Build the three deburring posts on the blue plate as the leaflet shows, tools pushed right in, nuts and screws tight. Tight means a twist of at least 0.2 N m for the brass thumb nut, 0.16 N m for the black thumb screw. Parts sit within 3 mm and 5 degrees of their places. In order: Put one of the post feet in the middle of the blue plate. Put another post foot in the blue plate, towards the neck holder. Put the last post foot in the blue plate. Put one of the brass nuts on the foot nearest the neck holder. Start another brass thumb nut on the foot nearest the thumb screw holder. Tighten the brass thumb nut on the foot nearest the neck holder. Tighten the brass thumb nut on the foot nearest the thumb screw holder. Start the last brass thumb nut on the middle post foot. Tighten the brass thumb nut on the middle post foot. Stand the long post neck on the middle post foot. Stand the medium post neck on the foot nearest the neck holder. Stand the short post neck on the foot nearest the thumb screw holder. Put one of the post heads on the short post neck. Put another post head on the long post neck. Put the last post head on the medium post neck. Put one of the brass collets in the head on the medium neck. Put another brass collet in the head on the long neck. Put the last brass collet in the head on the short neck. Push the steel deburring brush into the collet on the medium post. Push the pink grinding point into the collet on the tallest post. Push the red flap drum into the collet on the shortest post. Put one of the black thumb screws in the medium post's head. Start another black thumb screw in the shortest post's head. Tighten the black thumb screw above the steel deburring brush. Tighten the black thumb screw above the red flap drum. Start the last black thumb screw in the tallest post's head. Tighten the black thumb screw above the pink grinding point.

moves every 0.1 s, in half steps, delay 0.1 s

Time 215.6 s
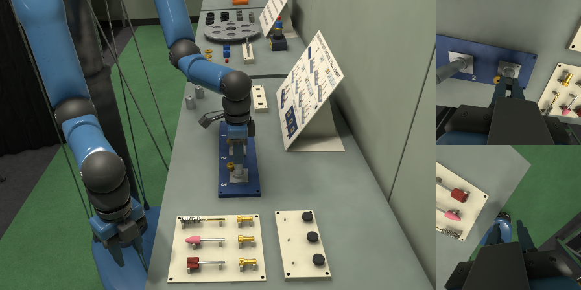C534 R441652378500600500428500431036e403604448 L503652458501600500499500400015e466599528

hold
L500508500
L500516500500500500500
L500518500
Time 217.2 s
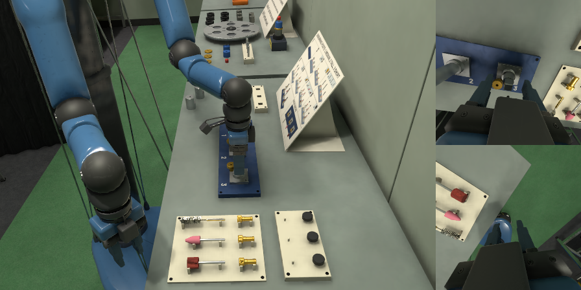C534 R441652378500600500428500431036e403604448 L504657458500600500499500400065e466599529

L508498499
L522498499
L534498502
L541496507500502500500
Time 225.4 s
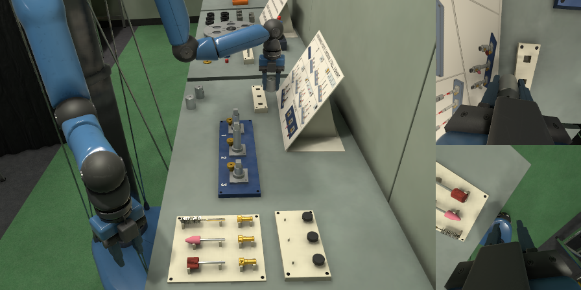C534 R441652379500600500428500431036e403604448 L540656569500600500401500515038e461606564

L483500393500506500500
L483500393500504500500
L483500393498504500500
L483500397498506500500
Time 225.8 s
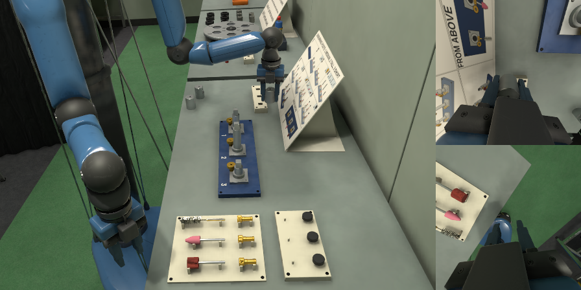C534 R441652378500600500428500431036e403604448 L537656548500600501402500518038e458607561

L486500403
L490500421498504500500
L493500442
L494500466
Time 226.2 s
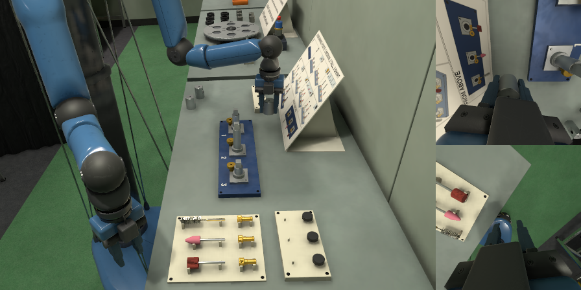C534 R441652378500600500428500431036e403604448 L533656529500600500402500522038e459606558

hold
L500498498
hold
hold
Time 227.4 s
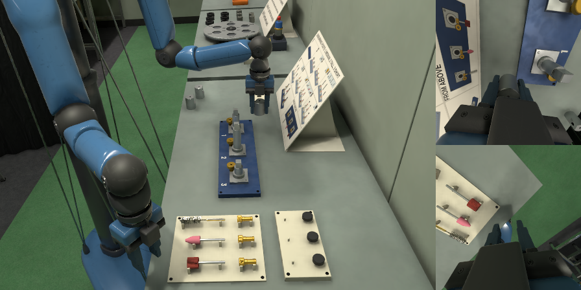C534 R457652373500600500442500419036e407604434 L521656535500600500400500504038e443606552

B497450571
B497448574
B497448576
B497448576
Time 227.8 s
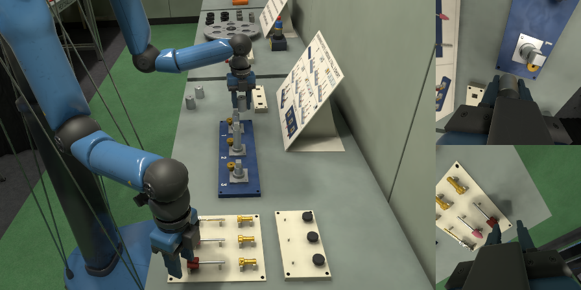C534 R475652370500600500459500409036e416604419 L506656542500600500401500484038e424606542

B497448575
B497450572
B497454567
B497458561
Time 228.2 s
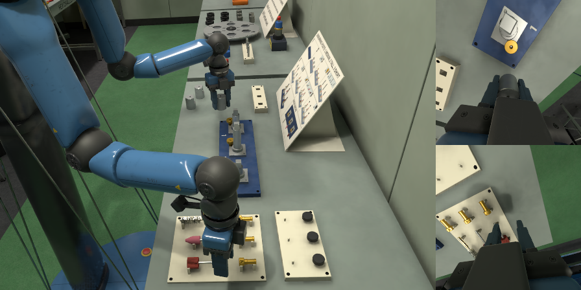C534 R497652372500600500480500402036e428604406 L488656546500600500407500462038e408606528

B497463553
B497470544
B498477534
B498484524
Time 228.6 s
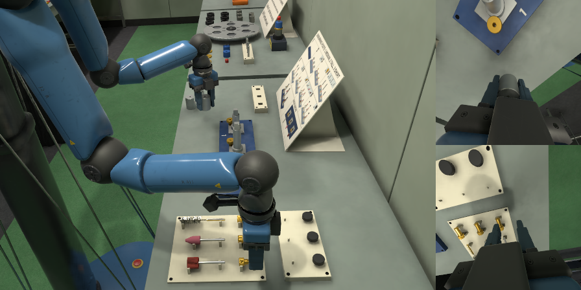C534 R511653375500600501495501400036e436604399 L475656546500600500414500449038e400606517

B499491513
hold
hold
hold
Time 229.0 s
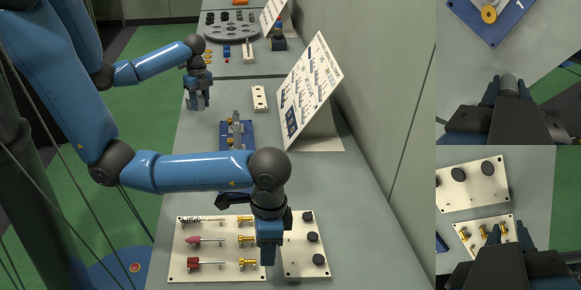C534 R514653376500600500499500400036e438604398 L473656546500600500416500446038e399606515

hold
hold
hold
L502496484
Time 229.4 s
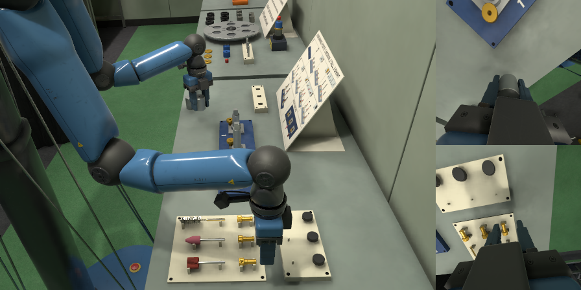C534 R514652377500600500499500400036e438604398 L473656546500600500416500446038e399606515

L506496467500502500500
L510494446
L513490426500502500500
L515488410500504500500
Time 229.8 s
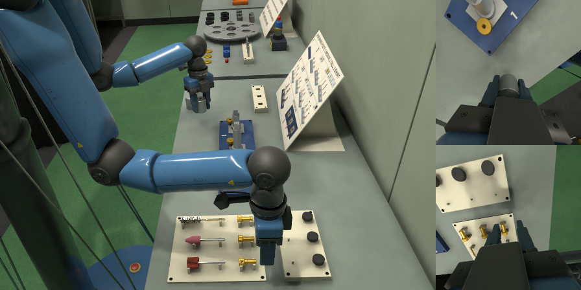C534 R514652377500600500499500400036e438604398 L475655537500600500415500447038e398606513

L518488401498504500500
L520486399498504500500
L522486399498504500500
L524488402498504500500
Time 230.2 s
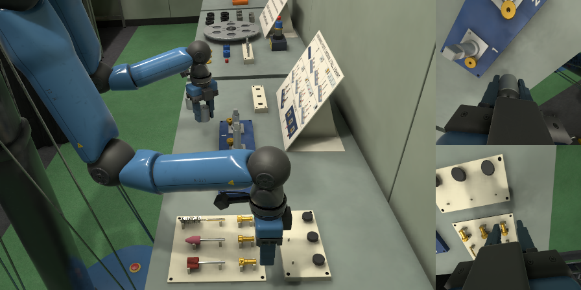C534 R514652376500600500499500400036e438604398 L479652513500600501414500450038e400606510

L529488404498504500500
L535486403500504500500
L541486404500504500500
L545486408498506500500
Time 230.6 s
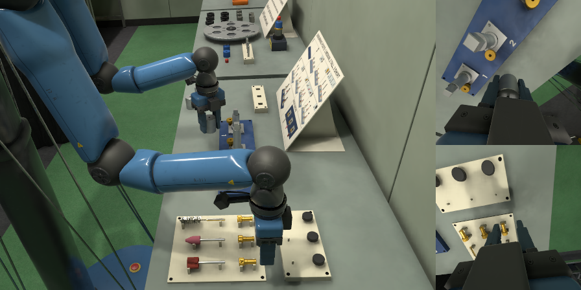C534 R514652377500600500499500400036e438604398 L485650494500600501412500452038e409604506

L547486410
L550486411500504498500
L550488413500504498500
L547490420498504500500
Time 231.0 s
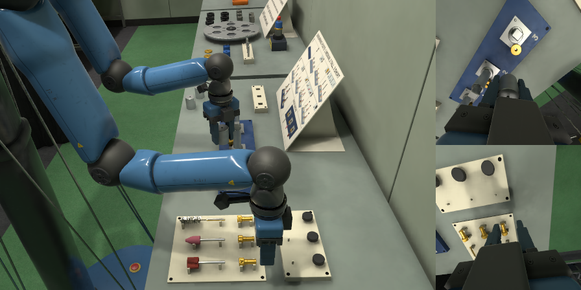C534 R514652377500600500499500400036e438604398 L496647474500600501411500455038e422599498

L542494428
L528504450500502498500
L514512470500502498500
L507512489
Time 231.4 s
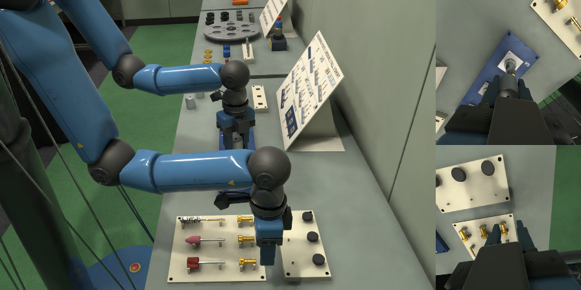C534 R514653376500600500499500400036e438604398 L503648460500600501410500457038e430594491

L502508498
L498504502
L498504500
L500502500
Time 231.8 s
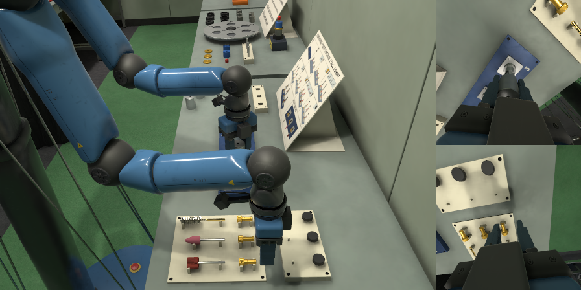C534 R514652377500600500499500400036e438604398 L504649460500600500410500457038e430594491

hold
hold
hold
hold
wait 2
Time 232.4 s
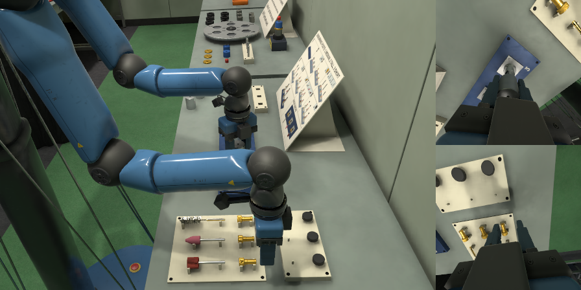C534 R514652377500600500499500400036e438604398 L504650460500600500410500457038e430594491

L498498502
hold
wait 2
L499498494500502500500
L499500488500504500500
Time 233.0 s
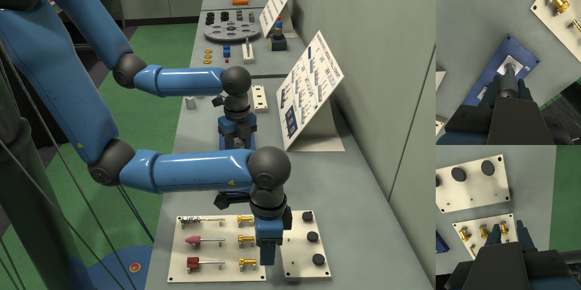C534 R514652377500600500499500400036e438604398 L503650460500600500410500457038e430594491

L499502490
L500502496
L500502500
L498504500
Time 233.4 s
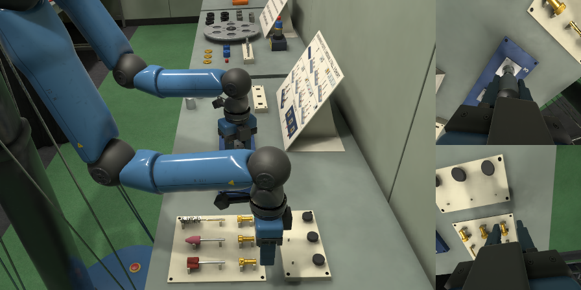C534 R514652376500600500499500400036e438604398 L503650458500600500409500459038e430594491

L498504502
L500504500
hold
L498504502
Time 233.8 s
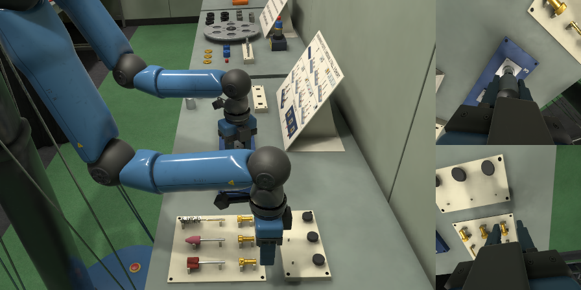C534 R514652377500600500499500400036e438604398 L504651458500600500409500459038e430594491

hold
hold
L498506500
L498516500
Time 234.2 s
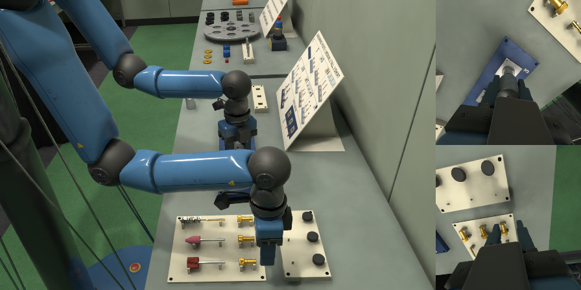C534 R514652376500600500499500400036e438604398 L503652458500600500409500459038e430594491

L498520500
L498518500
hold
hold
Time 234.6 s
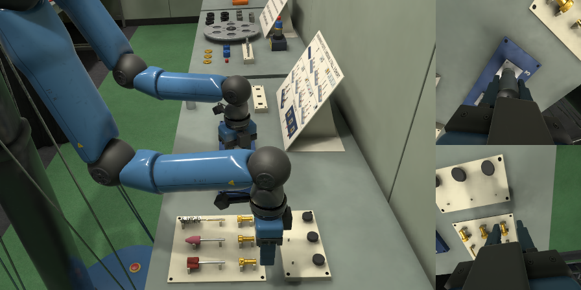C534 R514652377500600500499500400036e438604398 L504656458500600500409500459038e430594491

L498502502
hold
L498502502500500500526
hold
hold
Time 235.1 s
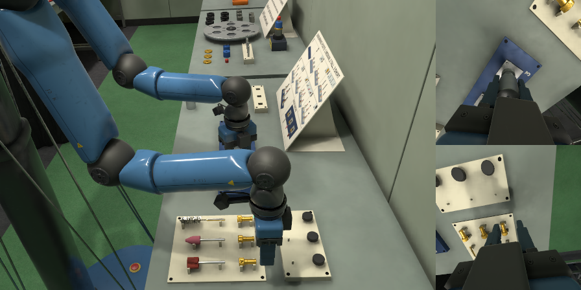C534 R514652376500600500499500400036e438604398 L504656458501600500409501459038e430594491

L498502502500500502500
hold
hold
L498498500
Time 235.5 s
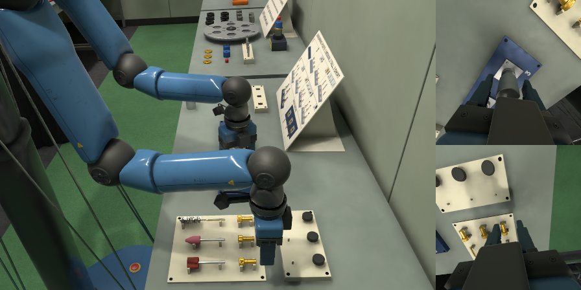C534 R514652377500600500499500400036e438604398 L503656458500600500409500459064e430594491

L493496511
L487496526
L477494543
L467490556500502500500
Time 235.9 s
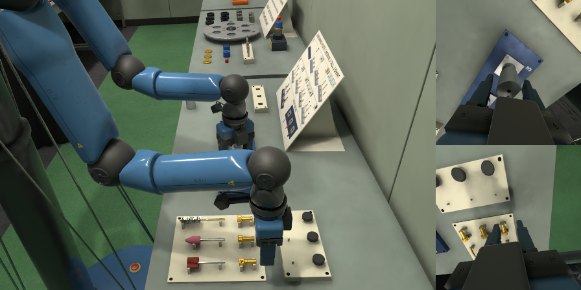C534 R514653376500600500499500400036e438604398 L501655464500600500409500459064e426597494

L449490565500504500500
L434492566500508500500
L430494569500510500500
L434494572500510500500
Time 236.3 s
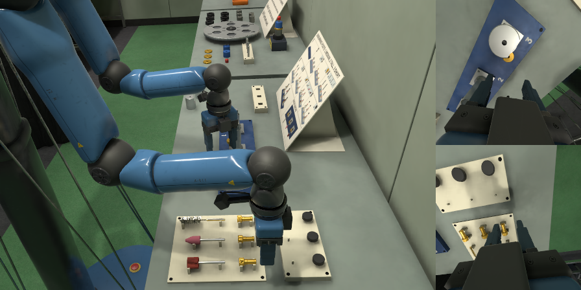C534 R514652377500600500499500400036e438604398 L488653479500600499407500464064e412603502

L447494581502510500500
L462494589502512502500
L483492593500512502500
L499492595500510500500
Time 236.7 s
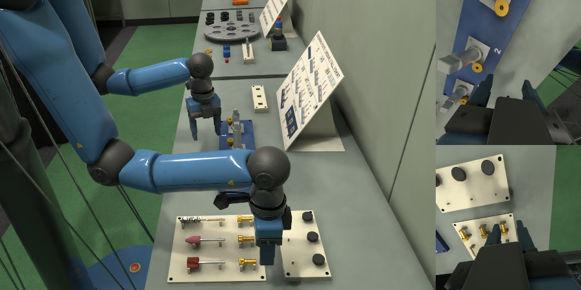C534 R514652377500600500499500400036e438604398 L479652497500600499404500472064e401606508

L509494590502508500500
L514496579502508500500
L513496559502506500500
L509496539
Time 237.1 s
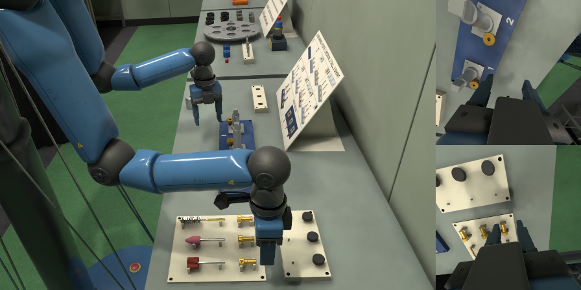C534 R514652377500600500499500400036e438604398 L482651514500600499403500477064e403606511

L504498520
L501500506500502500500
L500500500
hold
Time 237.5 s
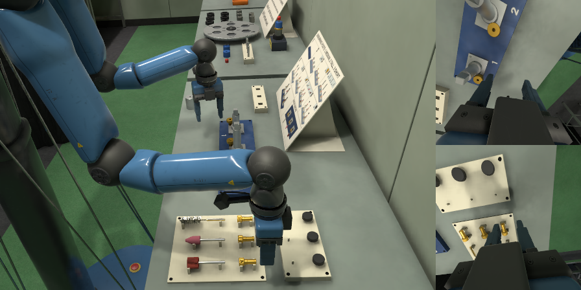C534 R514652377500600500499500400036e438604398 L482651517500600499402500478064e403606511

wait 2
R500494500 L500494500
R500482500e500482500 L500482500e502482500
R500468500e500466500 L500468500e500466500
R500466500e500462500 L500466500e500462500
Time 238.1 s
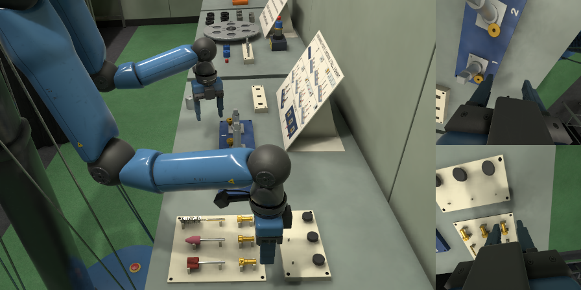C534 R514648377500600500499500400036e438600398 L482646517500600500402500478064e404602511

R498476500e500474500 L498476500e500474500
hold
L500498500
hold
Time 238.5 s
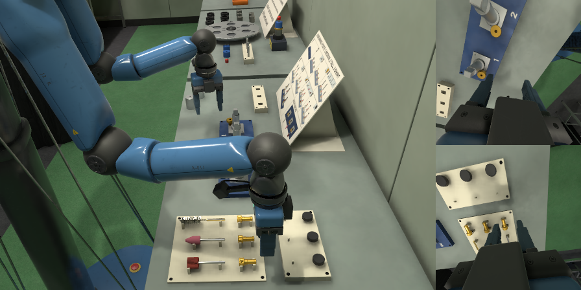C534 R514646377500600500499500400036e438597398 L482644517500600500402500478064e403599511

hold
hold
L494500515
L486504534500502502500
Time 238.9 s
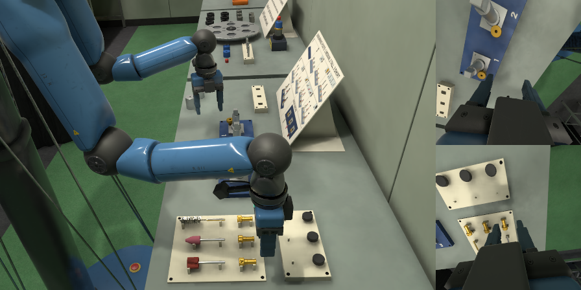C534 R514646377500600500499500400036e438597398 L482643517500600500402500478064e403599512

L477510557500506502500
L471514576500508500500
L466514589500508500500
L463514597502510500500
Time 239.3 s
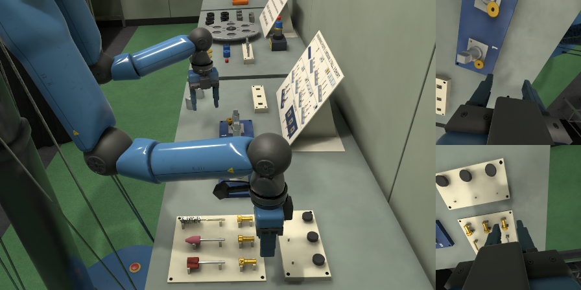C534 R514646377500600500499500400036e438597398 L477646531500600499402499482064e400599514

L462516599502510500500
L462516599502510500500
L462514599502510500500
L461514597502510500500
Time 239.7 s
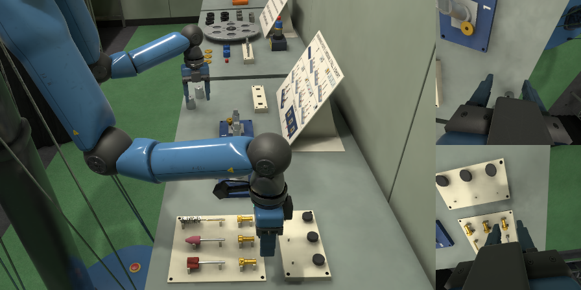C534 R514645377500600500499500400036e438597398 L469649553500600500401500490064e399599517

L465518593502508500500
L470520586502508500500
L477522563502506502500
L486522536500504502500
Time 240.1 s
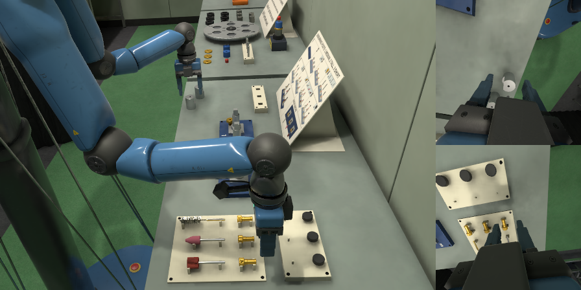C534 R514645377500600500499500400036e438597398 L461654573500600500400500496064e400598522

L494516515
L498510504502500500500
L502506500
hold
